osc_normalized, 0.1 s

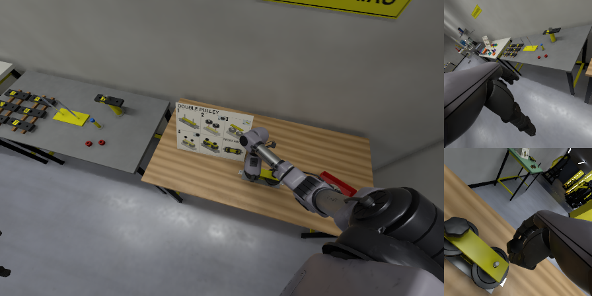R 311 -362 992, 1 1 -100, -65 76 0, 31, tips 15 23 124, 22 69 125, 5 70 125, -12 43 56, -28 40 51. L 592 425 1312, 0 0 -100, -100 0 0, 96, tips 15 12 123, 26 -105 124, 5 -106 125, -16 -106 122, -40 -102 103. Base. Camera 205 -43 1883, 32 -30 -90, -69 -73 0

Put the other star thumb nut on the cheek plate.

[0.029, -0.051, -0.001, 0.002, -0.002, 0.187, 0.65, 0.000, 0.000, 0.000, 0.000, 0.000, 0.000, 0.000, 0.000, 0.000, 0.000, 0.000, 0.000, 0.000, 0.000, 0.000, 0.000, 0.000, 0.000, 0.000, 0.000, 0.000, -1.00, 0.000, 0.000, 0.000, 0.000, 0.000, 0.000, 0.000, 0.000, 0.000, 0.000, 0.000, 0.000, 0.000, 0.000, 0.000, 0.000, 0.000, 0.000]
